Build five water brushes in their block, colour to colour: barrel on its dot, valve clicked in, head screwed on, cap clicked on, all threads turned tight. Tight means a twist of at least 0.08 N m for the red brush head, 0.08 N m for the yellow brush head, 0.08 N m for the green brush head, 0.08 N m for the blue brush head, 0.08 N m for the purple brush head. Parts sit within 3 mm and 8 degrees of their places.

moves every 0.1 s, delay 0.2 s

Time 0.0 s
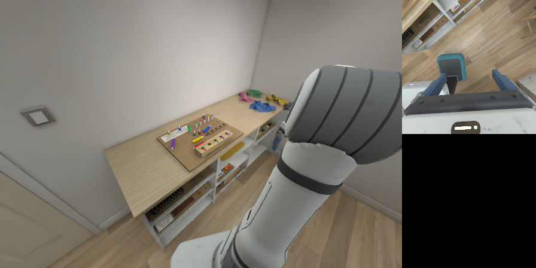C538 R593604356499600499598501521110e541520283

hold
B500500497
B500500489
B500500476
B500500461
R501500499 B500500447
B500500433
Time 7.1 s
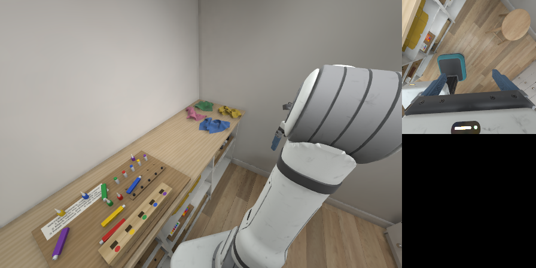C538 R592604356499600499598501521110e541520284

B503509610
B504511598
B500505585
B499507587
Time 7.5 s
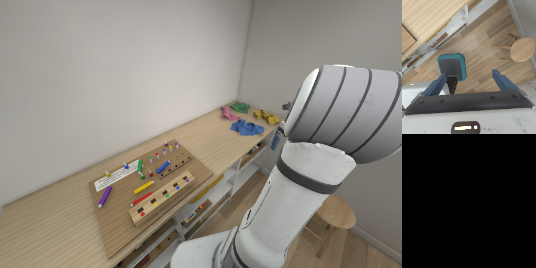C538 R593604356499600499598501521110e543520282

B500511580
B497507579
R507500496 B497509580
B498513569
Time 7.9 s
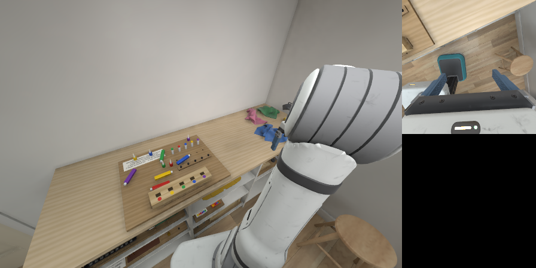C538 R593604356500600499598501521110e544519282

B496510564
B495511561
R503500498 B497513551
B497513545
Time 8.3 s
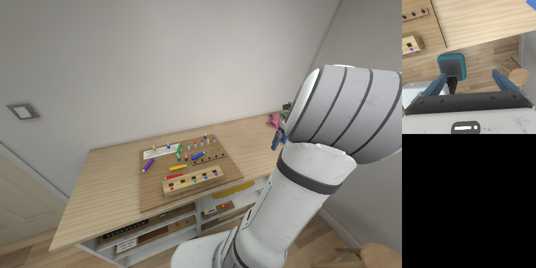C538 R592604356499600499598501521110e541520283

B497513536
B498514525
R499500501
R502500500
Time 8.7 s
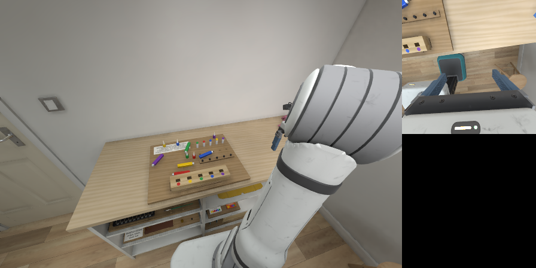C538 R593604356499600499598501521110e541520283

hold
R500500499
hold
hold
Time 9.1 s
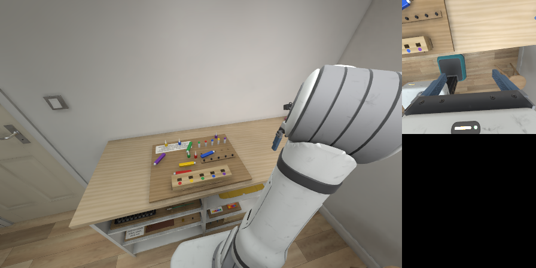C538 R593604356499600499598501521110e541520283

R493502506499503500460 B500500500
R483506514498507499460
R471510523496512498460
R462513527495516497460
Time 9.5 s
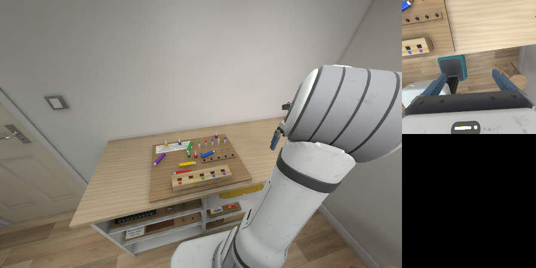C538 R591605358499600498598501517106e541520284

R455514529495518496460
R451515529495519495460
R449515527497519494460
R447515523498519493463
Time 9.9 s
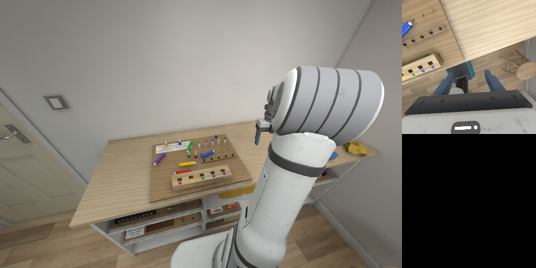C538 R574611369504599490600496494070e540521291

R446514519498518493500
R445514517499518492500
R445515514501518491500
R444515511502518491500
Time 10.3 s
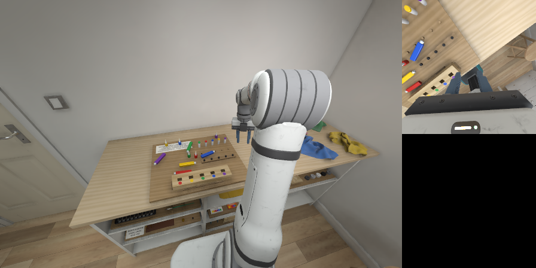C538 R554616378511598485594485470039e535524301

R443514507503517490500
R443514504504517490500
R443514501506516490500
R443514498507516490500
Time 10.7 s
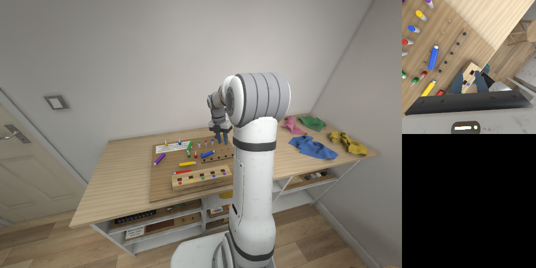C538 R526624383523596482578471444029e525527308

R443514495508516491500
R444514492509515491500
R445514488510515491500
R445514485511515491500
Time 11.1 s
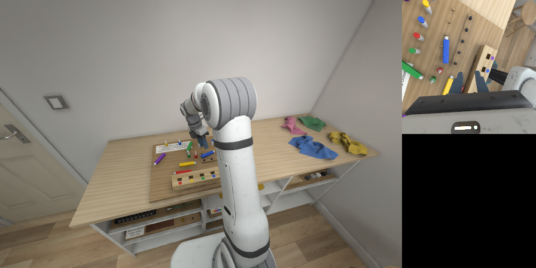C538 R501630381534593486557468425029e513530313

R446515483513514492500
R447516481514513493500
R450519477515513494500
R454521476516513495500
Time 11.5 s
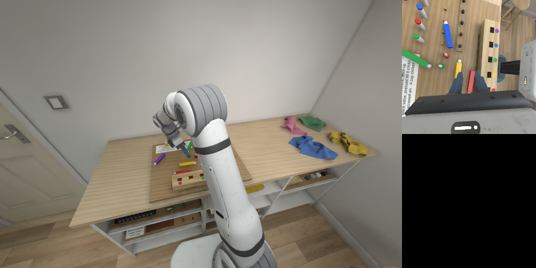C538 R478636374545589494536476410029e499534313

R464524477515511496500
R475525481512509498500
R489522489507505499500
R500517496503502500500
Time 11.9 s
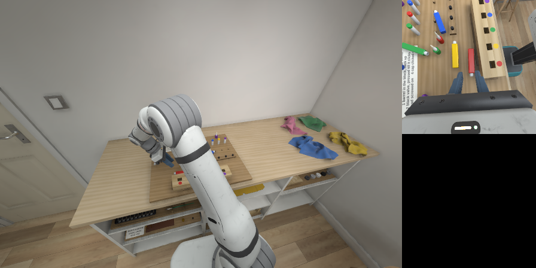C538 R460646365552585505518495402029e485539310

R504509499
R502503500
hold
hold
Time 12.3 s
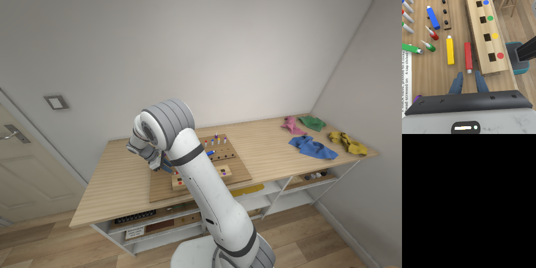C538 R459652363553585508515500401029e481542310

R501500500
hold
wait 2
R504506501
R509513502
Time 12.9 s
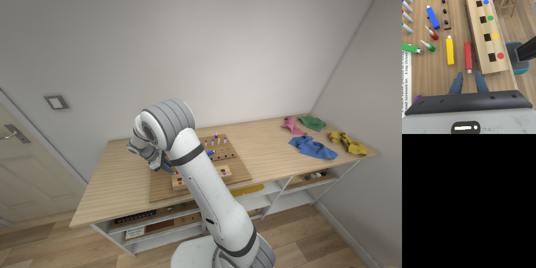C538 R459652363552585508515500401029e481542310

R512517502
R512518502
R512517502
R510515502501500500489
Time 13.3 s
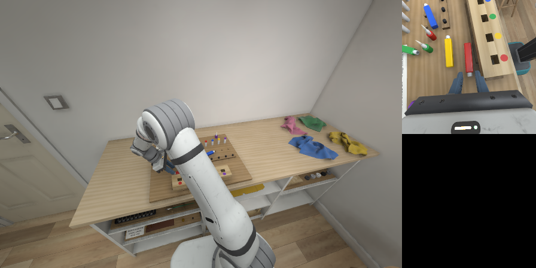C538 R462657363552585508515500401029e481543312

R506509501
R503504500500500500500
hold
hold
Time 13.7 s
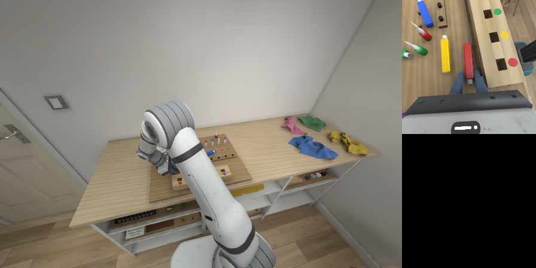C538 R466663364552585508515500401022e481544315

hold
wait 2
R500490500
R502478499498499500500
R507466494487494498500
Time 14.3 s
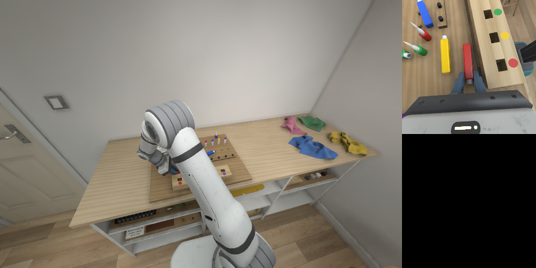C538 R467663364552585508515500401022e481544315

R513462489474487497500
R514469486466483500500
R513477484462481503500
R509482483461480507500
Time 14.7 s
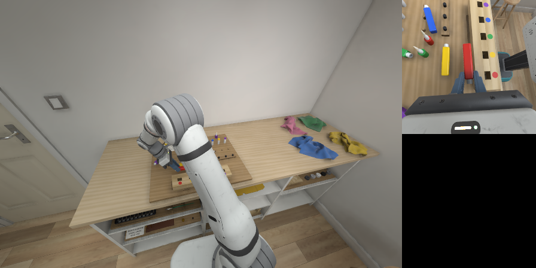C538 R470649361554584493528475407022e486540312

R506484484462481511500
R503485486465483515500
R501485488468484517500
R500487491474487516500
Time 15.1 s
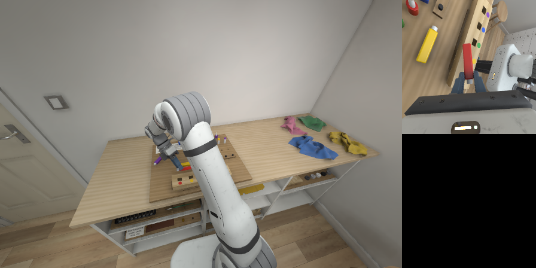C538 R474642355551579465552440440022e490540316

R499489494480490514500
R499492495484492512500
R499493496487493511500
R499493496488494511500
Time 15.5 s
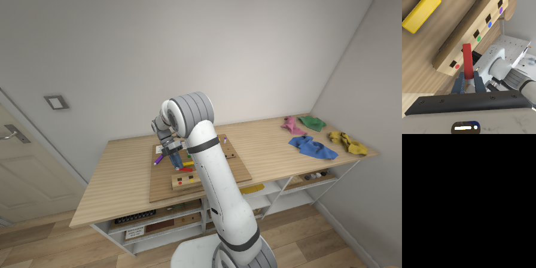C538 R473635350541571442577440480022e493541320

R499492497488494512500
R498492497488494513500
R498493497488494513500
R498492498486493517500
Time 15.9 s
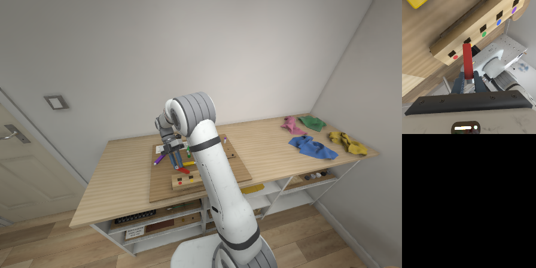C538 R473633349535567434587451496022e494542322

R497492498484492521500
R497495499484492522500
R497500499487493520500
R498507500491495514500
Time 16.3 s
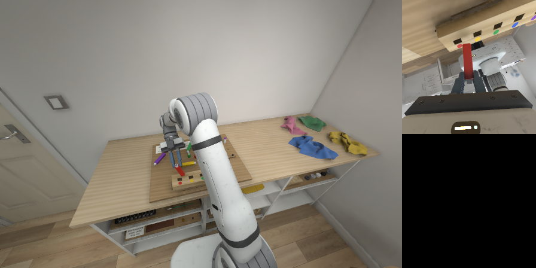C538 R472629348526560424596476514022e496543325

R499510500496498507500
R499508500
R500504499500500500500
hold
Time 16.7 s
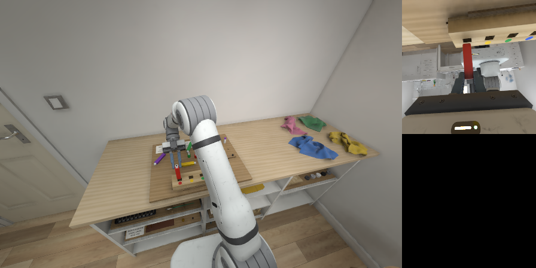C538 R471632348519553418597500523022e496547329

hold
hold
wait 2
R501502501499499500500
R502504501
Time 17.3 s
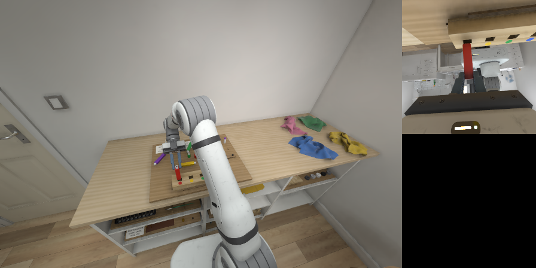C538 R471633348519553418597500523022e496547329

R502509501
R501513500
R500515500
R500514500
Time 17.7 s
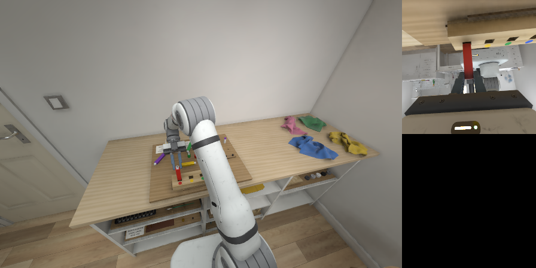C538 R471635348520552417597500524022e495548331

R500514500
R500513500
R500507500
hold
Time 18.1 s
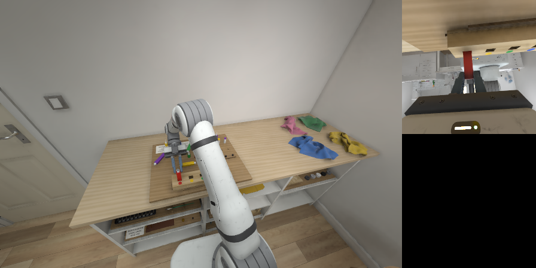C538 R471641348520552417597500524022e494551333

hold
R500500500500500500511
hold
hold
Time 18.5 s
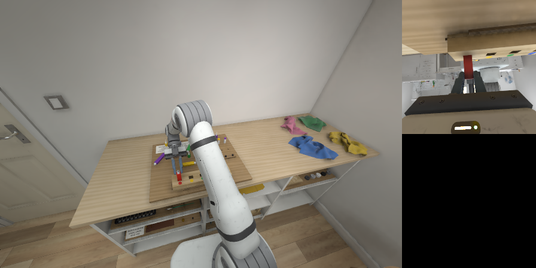C538 R471643348520553417597500524022e494552334

hold
R499496503500500500504
R498490510
R498487517502498509500
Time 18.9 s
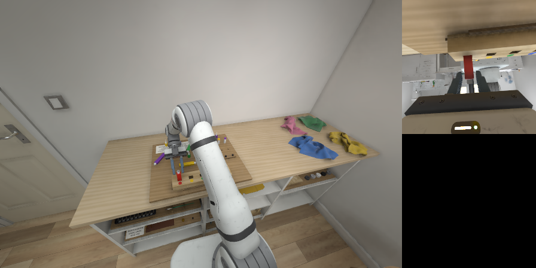C538 R471643348520552417597500524033e494552334

R500488523504495523500
R504493523506492534500
R507502519510489538500
R508508516514487539500
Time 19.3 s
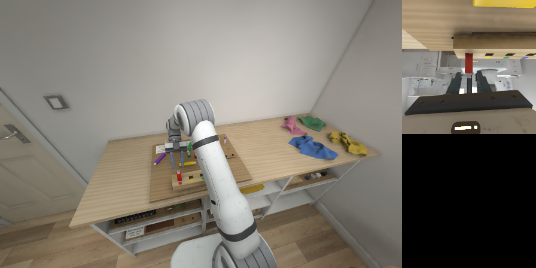C538 R471638355514557419595515527037e496551334

R509509516517485538500
R511508518520483536500
R513507519523482533500
R515506520526481529500
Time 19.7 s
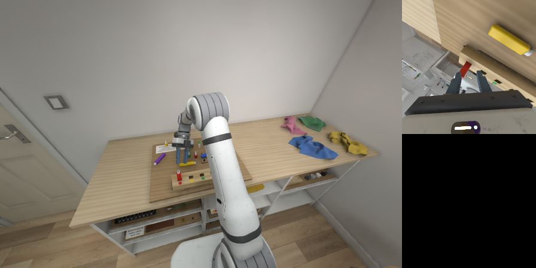C538 R474641363490573432567556550037e506544331

R517505522529480526500
R520504523532479522500
R523504523534478518500
R520509521532479513500
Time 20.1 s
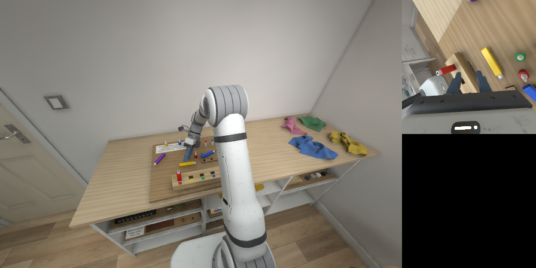C538 R480644372469585457522551584037e516537325

R514517518527482507500
R506521512519488503500
R499518504509494501500
R497512500503498500500
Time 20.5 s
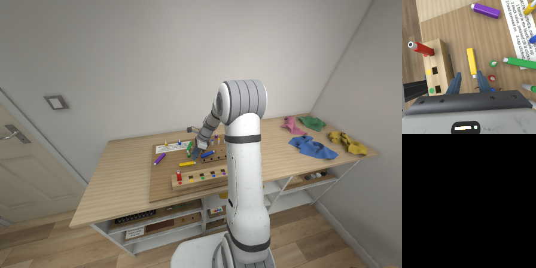C538 R488647381459590484490513599037e522533320

R497506499
R499502499
hold
hold
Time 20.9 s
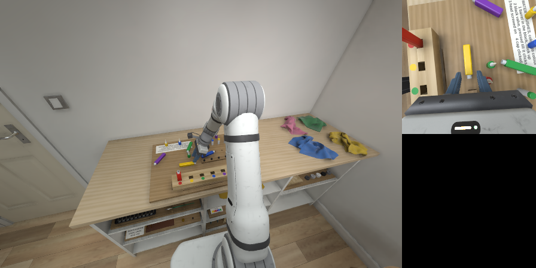C538 R488654382458591492481500598037e522534322

hold
R496509499
R492518498
R491522498500499500500
R492520498500499500481
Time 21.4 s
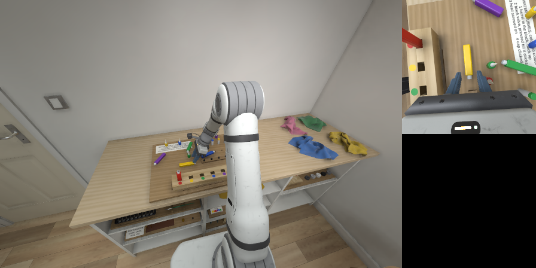C538 R487656382458591492481500598037e521535323

R495513499
hold
R500500500
hold
